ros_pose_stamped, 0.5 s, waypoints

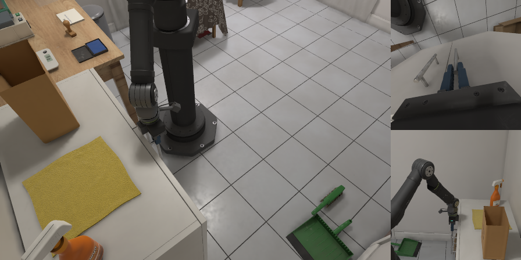R 598 62 743, 0 0 -100, 71 71 0, 12. Camera 1087 315 1490, -59 -13 -80, -16 99 -4
pose: {position: {x: 0.5982, y: 0.0615, z: 0.7425}, orientation: {x: -0.382, y: -0.924, z: -0.001, w: 0.000}}
gripper: {position: 0.0118}

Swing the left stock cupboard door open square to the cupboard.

pose: {position: {x: 0.5789, y: 0.0882, z: 0.7425}, orientation: {x: -0.426, y: -0.905, z: -0.001, w: -0.001}}
gripper: {position: 0.0001}
